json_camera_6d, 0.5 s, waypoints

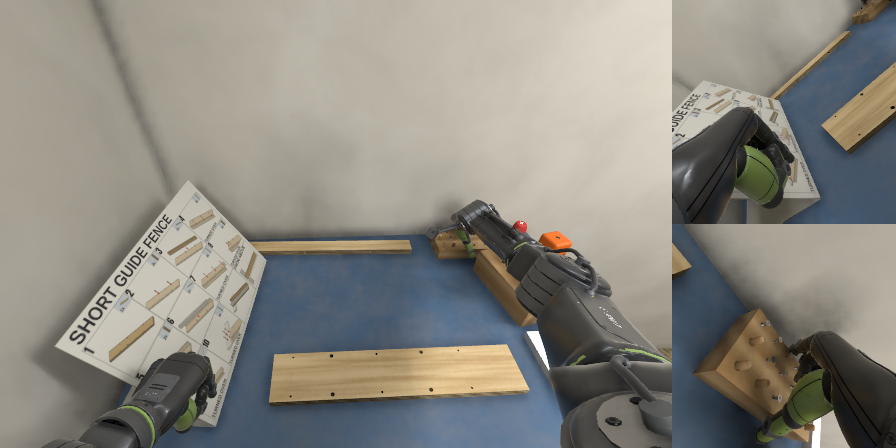R 378 49 923, 40 66 63, -5 -67 74, 71, tips 15 -12 123, 15 105 124, 6 43 74, -10 40 66, -21 39 60. L -196 262 487, 5 59 80, -13 80 -58, 0, tips 21 -44 80, 17 -48 124, 6 -44 75, -10 -40 67, -22 -38 60. Base. Camera 1448, 0 -78 -63
{"right": {"position": [0.378, 0.049, 0.923], "rotation": [-0.914, 0.328, 0.240, -0.048, -0.674, 0.738], "gripper": 0.071, "thumb": [0.015, -0.012, 0.123], "index": [0.015, 0.105, 0.124], "middle": [0.006, 0.043, 0.074], "ring": [-0.010, 0.040, 0.066], "little": [-0.021, 0.039, 0.060]}, "left": {"position": [-0.196, 0.262, 0.487], "rotation": [0.990, 0.076, -0.117, -0.131, 0.803, -0.582], "gripper": 0.000, "thumb": [0.021, -0.044, 0.080], "index": [0.017, -0.048, 0.124], "middle": [0.006, -0.044, 0.075], "ring": [-0.010, -0.040, 0.067], "little": [-0.022, -0.038, 0.060]}, "base": [0.000, 0.000, 0.000]}

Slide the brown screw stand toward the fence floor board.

{"right": {"position": [0.378, 0.052, 0.920], "rotation": [-0.914, 0.328, 0.240, -0.048, -0.672, 0.739], "gripper": 0.047, "thumb": [0.015, 0.002, 0.126], "index": [0.015, 0.095, 0.127], "middle": [0.006, 0.043, 0.072], "ring": [-0.010, 0.040, 0.064], "little": [-0.021, 0.039, 0.058]}, "left": {"position": [-0.197, 0.262, 0.488], "rotation": [0.990, 0.076, -0.118, -0.130, 0.803, -0.581], "gripper": 0.000, "thumb": [0.021, -0.044, 0.080], "index": [0.017, -0.048, 0.125], "middle": [0.007, -0.044, 0.075], "ring": [-0.010, -0.040, 0.067], "little": [-0.022, -0.038, 0.060]}, "base": [0.000, 0.000, 0.000]}
